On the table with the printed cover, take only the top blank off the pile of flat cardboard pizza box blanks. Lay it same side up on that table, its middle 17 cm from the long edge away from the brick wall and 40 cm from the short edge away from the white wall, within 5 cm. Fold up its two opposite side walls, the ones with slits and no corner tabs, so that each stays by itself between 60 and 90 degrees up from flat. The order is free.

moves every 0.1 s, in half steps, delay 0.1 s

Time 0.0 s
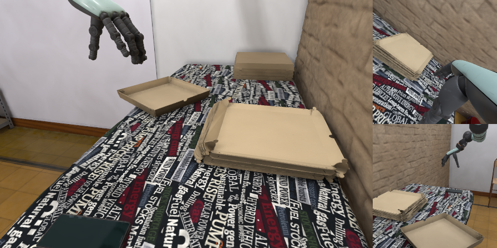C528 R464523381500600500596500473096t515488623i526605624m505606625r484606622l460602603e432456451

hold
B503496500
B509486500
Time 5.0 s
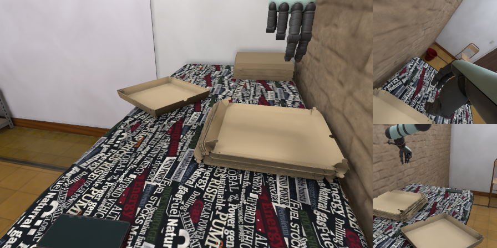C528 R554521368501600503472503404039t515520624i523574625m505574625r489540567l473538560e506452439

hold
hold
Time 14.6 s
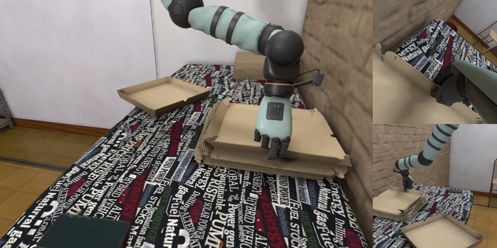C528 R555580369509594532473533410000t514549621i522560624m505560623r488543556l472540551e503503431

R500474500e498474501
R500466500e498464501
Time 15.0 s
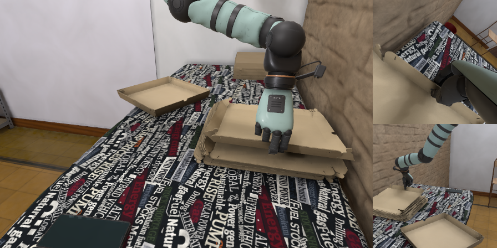C528 R555574369509594532473533410000t514549621i522560624m505560623r488543556l472540551e503498431

R500450500e502460499
R500458500e502460499
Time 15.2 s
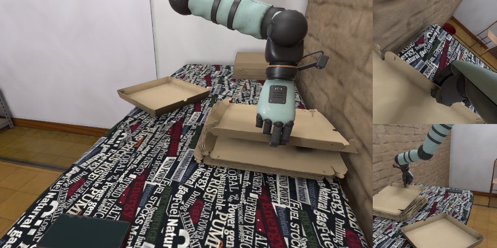C528 R555569369509594532473533410000t514549621i522560624m505560623r488543556l472540551e503493431

R500464500e499460498
R500462500e500460500
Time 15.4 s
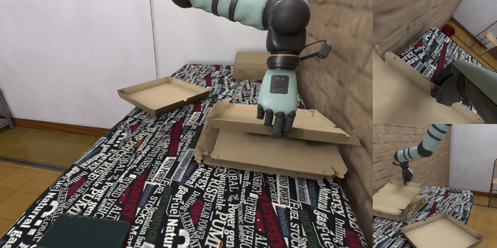C528 R555564369509594532473533410000t514549622i522560623m505560623r488543556l472540551e503489431

R500460500e500460500
R502462499e500460500
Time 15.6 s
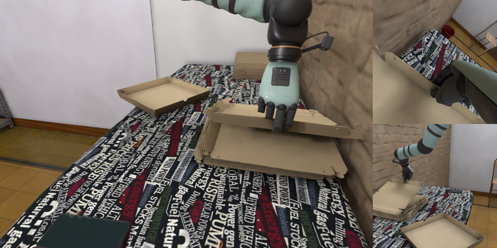C528 R555560369509594532473533410000t514549622i522560623m505560623r488543556l472540551e503484431

R500460500i499483493e500460500
R500460500e498460501
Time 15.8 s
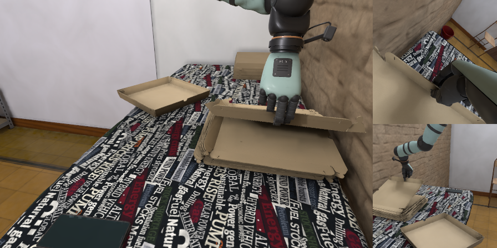C528 R555555369509594532473533410000t514549622i522560623m505559622r488543556l472540551e503480431

R500460500e498460501
R500460500e500460500
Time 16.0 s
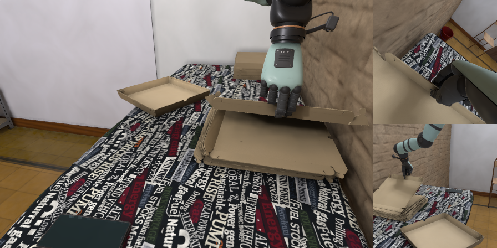C528 R555551369509594532473533410000t514548622i522559623m505559622r488543556l472540551e503475431

R500460500e500462500
R500462500e500462500
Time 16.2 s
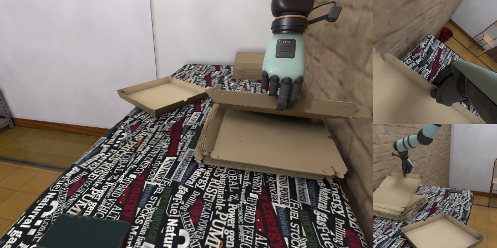C528 R555546369509594532473533410000t514548622i522559623m505559622r488543556l472540551e503471431

R500464500e498462501
R500460500e498460501
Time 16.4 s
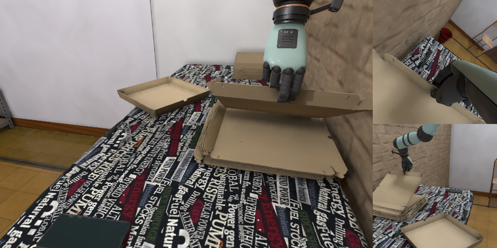C528 R555542369509594532473533410000t514548622i522559623m505559622r488543556l472540551e503466431

R500460500502500499500e500460500
R500460500e500462500
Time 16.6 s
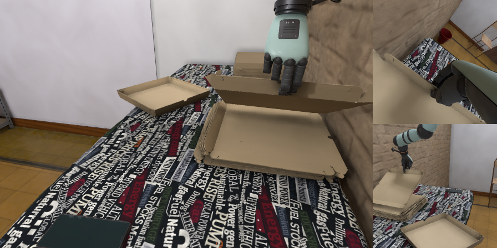C528 R555538369509594532473533410000t514548622i522559623m505559622r488543556l472540551e503462431

R500462500e500462500
R502464499e500462500
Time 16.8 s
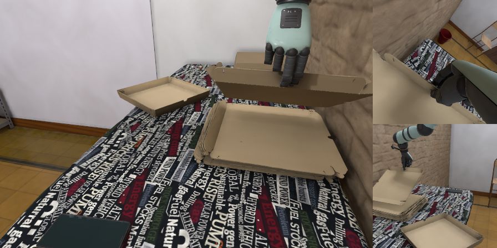C528 R555533369509594532473534410000t514548622i522559623m505559622r488543556l472540551e503458431

R500470500e498464501
R500478500e496468501
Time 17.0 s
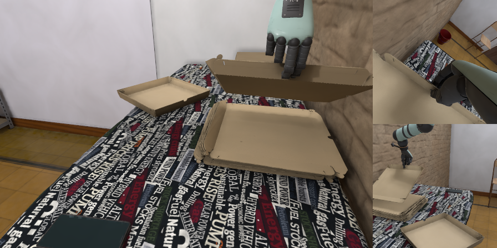C528 R555529369510594532473534410000t514548622i522559623m505559622r488543556l472540551e503453431

R500490500e498482501
hold
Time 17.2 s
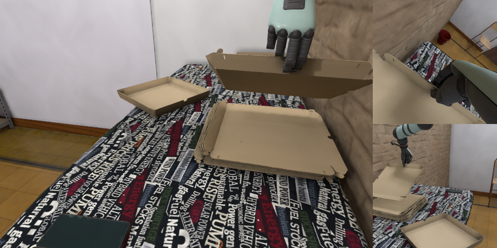C528 R555527369510594532473534410000t514548622i522559623m505559622r488543556l472540551e503450431

hold
hold
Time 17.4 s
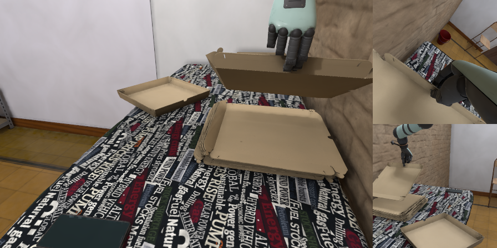C528 R555526369509594532473534410000t514548622i522559623m505559622r488543556l472540551e503449431

R500498500
hold
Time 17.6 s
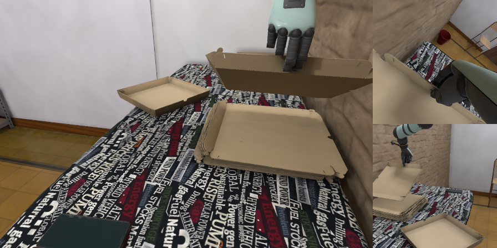C528 R555526369509594532473534410000t514548622i522559623m505559622r488543556l472540551e503449431

R485498504500492500500
R462500511500478500500
